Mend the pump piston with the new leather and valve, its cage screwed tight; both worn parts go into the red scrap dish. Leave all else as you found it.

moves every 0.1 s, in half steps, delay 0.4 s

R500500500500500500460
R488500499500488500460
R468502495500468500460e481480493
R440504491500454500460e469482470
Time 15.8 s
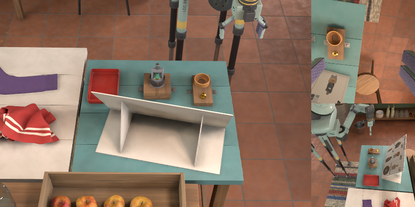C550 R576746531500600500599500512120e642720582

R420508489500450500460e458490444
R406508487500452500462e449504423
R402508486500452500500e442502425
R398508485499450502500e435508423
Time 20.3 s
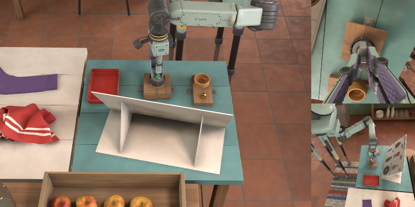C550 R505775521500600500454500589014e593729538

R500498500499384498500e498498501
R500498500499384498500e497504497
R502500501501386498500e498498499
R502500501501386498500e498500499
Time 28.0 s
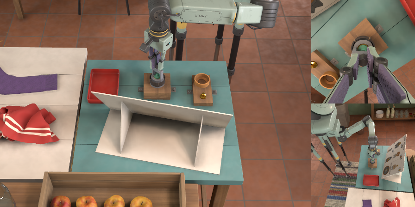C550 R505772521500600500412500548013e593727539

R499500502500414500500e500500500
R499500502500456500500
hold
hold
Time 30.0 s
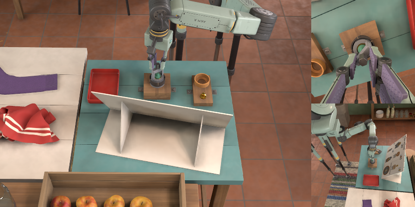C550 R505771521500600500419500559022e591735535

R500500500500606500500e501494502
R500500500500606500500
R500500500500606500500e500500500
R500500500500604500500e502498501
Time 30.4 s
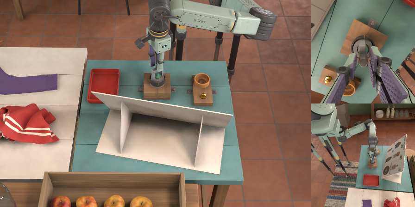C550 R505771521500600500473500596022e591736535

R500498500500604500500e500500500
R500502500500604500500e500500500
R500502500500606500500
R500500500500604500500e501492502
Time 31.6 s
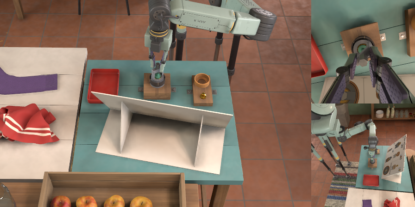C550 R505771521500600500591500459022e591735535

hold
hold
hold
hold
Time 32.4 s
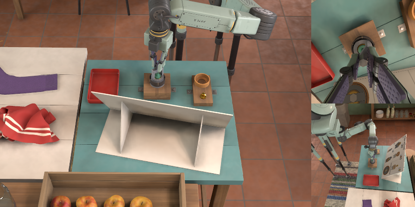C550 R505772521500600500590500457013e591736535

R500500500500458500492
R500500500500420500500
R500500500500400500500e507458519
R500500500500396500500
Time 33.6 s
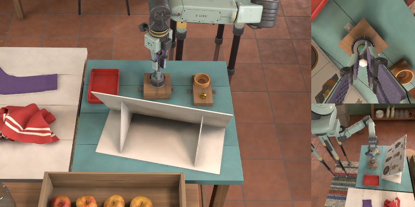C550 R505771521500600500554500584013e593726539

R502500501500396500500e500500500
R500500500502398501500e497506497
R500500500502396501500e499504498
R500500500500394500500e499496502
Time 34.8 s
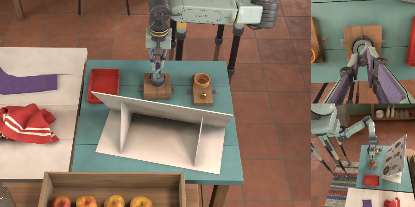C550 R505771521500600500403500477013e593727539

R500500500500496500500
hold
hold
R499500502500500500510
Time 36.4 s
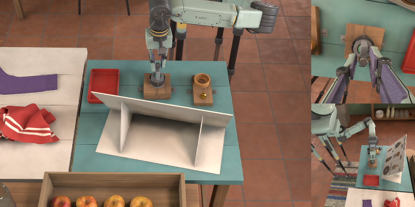C550 R505771521500600500400500507022e592732536

R502500501500606500500e500498500
R500500500500604500500e500496500
R501500498500604500500
R500500500500604500500e499498502
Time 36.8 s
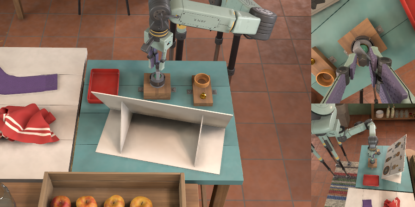C550 R505771521500600500432500573022e591736535

R500502500500606500500
R500500500500606500500e501494502
R500500500500604500500e499492502
R500500500500604500500
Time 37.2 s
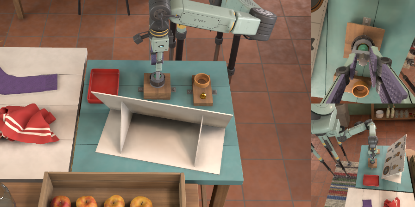C550 R505771521500600500511500599022e591736535

R500500500500606500500e500500500
R500500500500604500500
R500498500498604499500e501494502
R500500500500604500500e501494502
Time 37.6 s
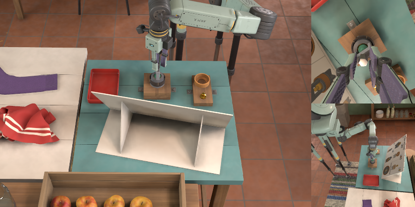C550 R505771521500600500571500571022e591736534

R500500500500602500500
R500500500500596500500e501496502
R500502500500564500500
Re503486505
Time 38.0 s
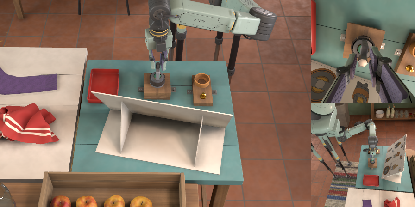C550 R505771521500600500600500502022e591735535

R500500500
hold
R500500500500500500486
hold
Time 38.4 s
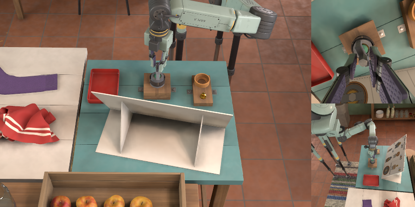C550 R505771521500600500590500457022e591735535

hold
hold
hold
hold
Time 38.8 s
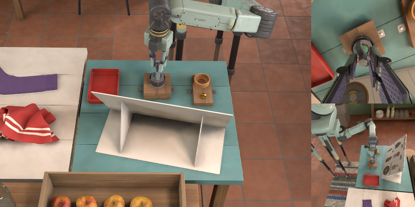C550 R505771521500600500590500457016e591734535

hold
hold
R500500500500492500500
R500500500500458500500
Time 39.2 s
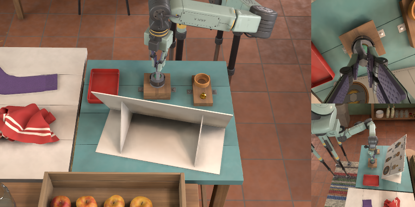C550 R505771521500600500590500457013e591734535

R500500500500420500500
R500500500500400500500
R500500500500394500500
R500500500500394500500e503480511
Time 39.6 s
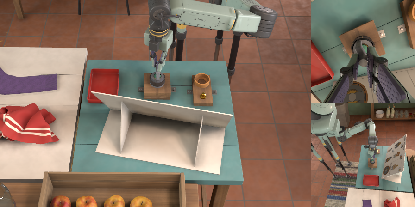C550 R505771521500600500597500476013e592733536

R500500500500394500500e501492504
R500500500500396500500e500500500
R500500500500394500500e501502498
R500500500500396500500e501496502
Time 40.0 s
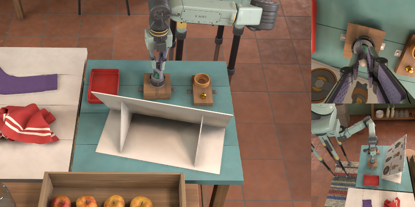C550 R505771521500600500591500542013e592727538

R500500500500394500500e500500500
R502500501500396500500e500500500
R500500500500394500500e501506498
R500500500500394500500
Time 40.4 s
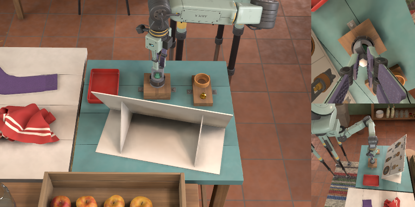C550 R505771521500600500537500593013e592727539

R500500500500396500500e501504498
R502500501500396500500
R500500500500396500500e499508496
R500500500500396500500
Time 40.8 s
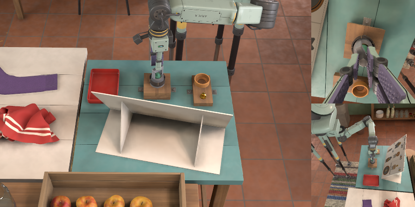C550 R505771521500600500454500589013e592726539

R500500500500398500500e500502500
R500500500500394500500e500502500
R500500500500394500500e499508496
R500500500500394500500e501502498
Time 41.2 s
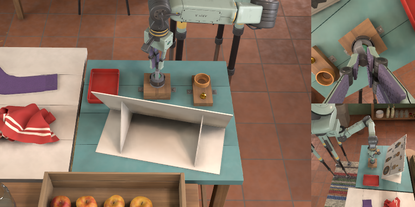C550 R505771521500600500409500542013e592727539

R500500500500400500500
R500500500500436500500
hold
R500500500500496500500
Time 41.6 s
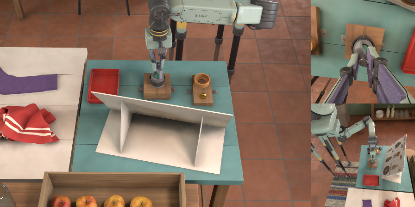C550 R505771521500600500409500459013e592727538

hold
hold
R500500500500500500510
R500500500500500500508
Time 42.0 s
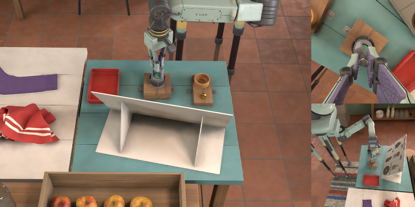C550 R505771521500600500418500443013e593725540

hold
hold
R500500500500508500500
R500500500500542500500
R500500500500580500500
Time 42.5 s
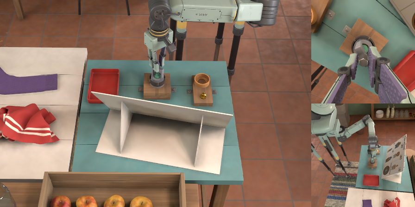C550 R505771521500600500418500443021e593725540

R500500500500602500500
R500500500500606500500e493540481
R499500502500604500500
R500502500500604500500
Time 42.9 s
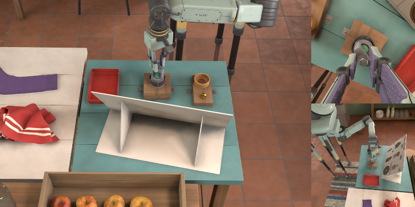C550 R505771521500600500405500469021e592728538

R500502500500604500500e497506497
R500500500500604500500
R500498500500604500500e499504498
R500500500500604500500e499494502
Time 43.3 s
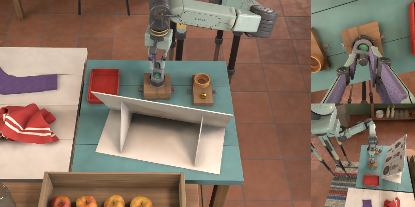C550 R505771521500600500410500544021e591735535

R500500500498606499500
R500500500500606500500e501494502
R500500500500606500500
R500500500500604500500e501506498
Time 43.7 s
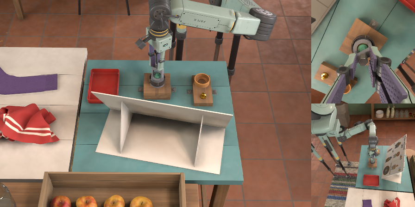C550 R505771521500600500464500593021e591735535

R500502500500604500500e501496502
R500500500500604500500
R500498500500606500500e500500500
R498500499500604500500e500498500
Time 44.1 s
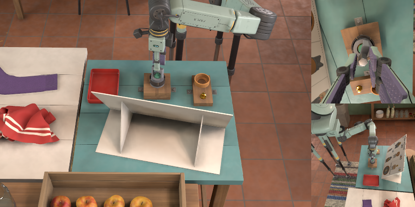C550 R505771521500600500539500592021e591736534

R500500500500604500500e500500500
R500500500500604500500e501496502
R500500500500604500500
R500500500500596500500e499504498
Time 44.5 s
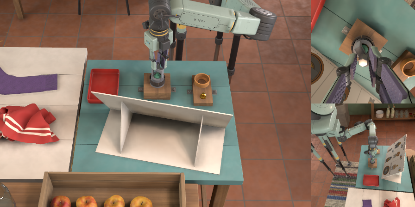C550 R505771521500600500592500539021e591735535

R500502500500564500500
hold
R500500500500504500500
hold
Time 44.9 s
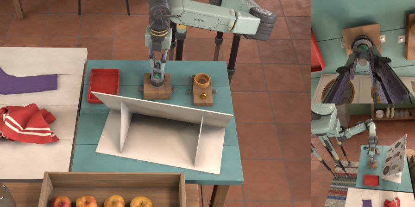C550 R505771521500600500592500462021e591736534

R500500500500500500478
hold
hold
hold
hold
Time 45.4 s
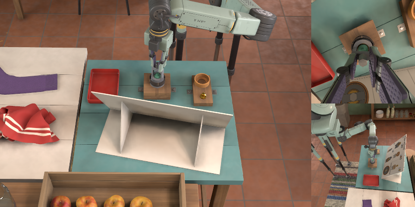C550 R505771521500600500590500457021e591736534

hold
hold
hold
R500500500500492500500
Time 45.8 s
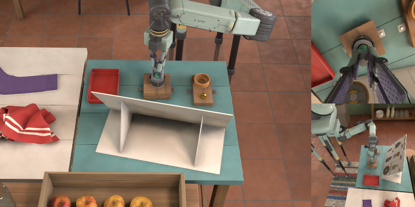C550 R505771521500600500590500457013e591736534

R500498500500454500500
R500498500500414500500
R500498500500394500500e507460519
R500498500500392500500
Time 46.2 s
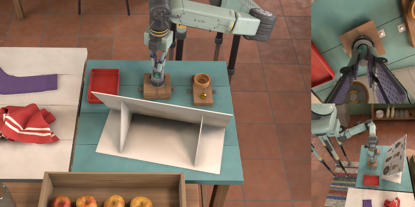C550 R505771521500600500593500462013e591736534

R500498500500388500500
R500498500500390500500e502484507
R500498500500390500500e501492502
R500498500500390500500e499504498
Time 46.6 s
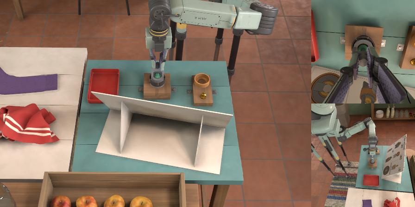C550 R505771521500600500596500528013e592729538

R500500500500386500500
R500500500500388500500e499504498
R500500500500388500500e500500500
R500500500500388500500e499508496
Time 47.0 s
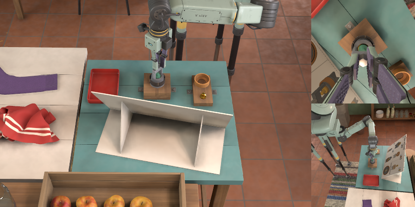C550 R505771521500600500538500593013e592727539

R500500500500390500500e501498502
R500500500500392500500e501504498
R500500500500388500500e501496502
R500500500500388500500e501504498
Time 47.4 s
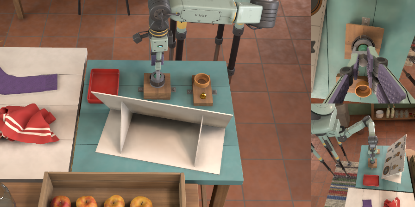C550 R505771521500600500459500591013e592727539

R500500500500388500500e501496502
R500500500500390500500e502498501
R500500500500388500500e501496502
R500500500500390500500e500502500
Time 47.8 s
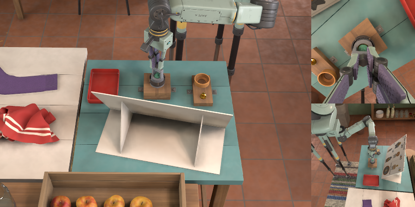C550 R505771521500600500406500534013e592727539

R500500500500390500500e502500501
R500498500500394500500e502500501
R500496500500434500500e499504498
R500490500e498512493
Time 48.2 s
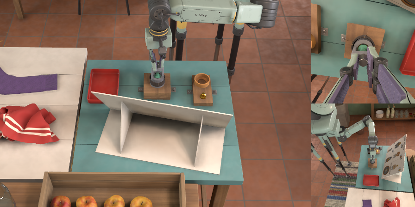C550 R505771521500600500406500465013e592726539

R500484500500496500500e497508495
R500482500
R499486502
hold
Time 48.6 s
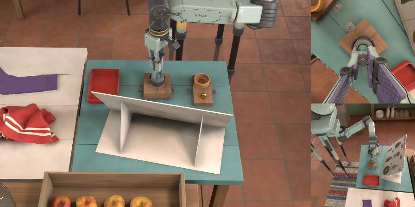C550 R505770521500600500435500424013e592727538

hold
hold
R500488500
R500474500
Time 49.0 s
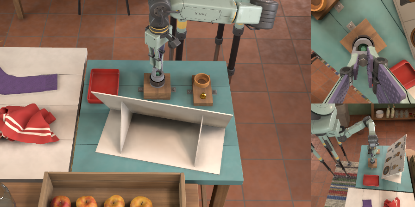C550 R505768521500600500435500424013e592727538

R499458502
R502452509
R504460530
R505476554
R506500573
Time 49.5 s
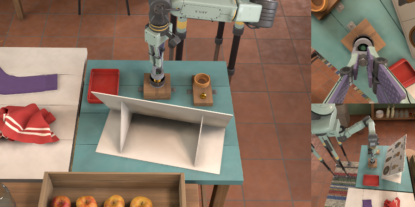C550 R505763521500600500435500424013e591725539

R506524579
R507552569e521516498
R505574554
R505588535
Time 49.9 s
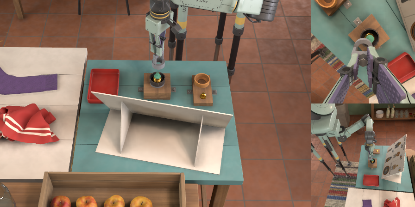C550 R506758531500600500435500424013e593721542

R502588521
R502570509
R501546502
R500526500
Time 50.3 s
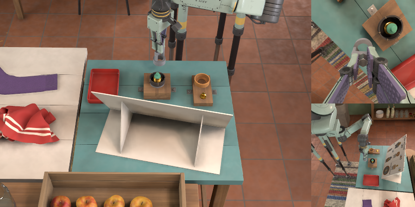C550 R507775544500600500435500424013e597725541

R500514500
hold
R500500500
hold
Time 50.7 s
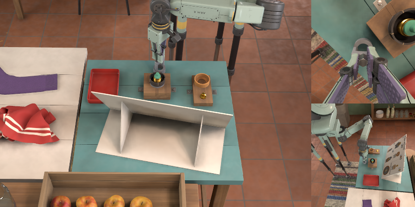C550 R507784544500600500435500424013e597729539

hold
R500500500500500500515
hold
hold
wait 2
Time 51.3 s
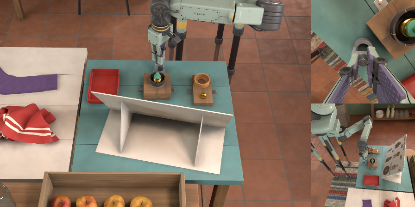C550 R507785544500600500435500424014e597729539

hold
hold
hold
R500488500e501502498
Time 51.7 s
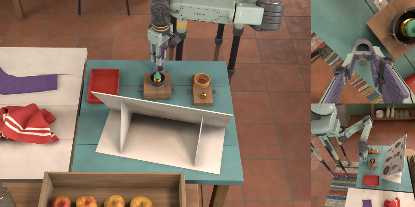C550 R507785544500600500435500424028e597729539

R500470500
R500458494
R499456483
R496462462
R494476434
R493490417
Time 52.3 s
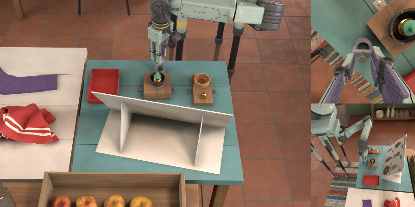C550 R507779543500600500435500424028e597728539

R491502414e483518487
R493516431
R496532457
R497536480
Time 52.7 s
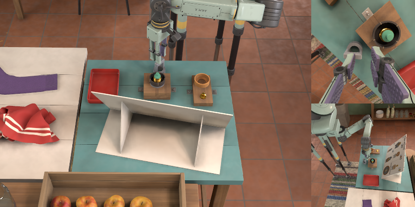C550 R506774532500600501435500424028e595727539

R499530496
R500520500
R500508500
hold
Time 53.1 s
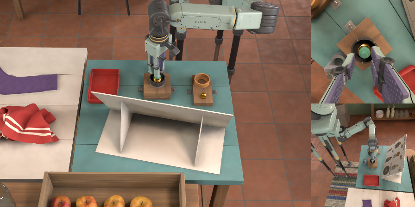C550 R505780521500600501435501424028e593732537

hold
R500500500500500500478
hold
hold
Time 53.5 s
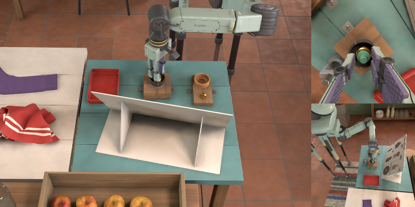C550 R505782521500600500435500424028e594732536

hold
hold
hold
hold
R500500500500500500497
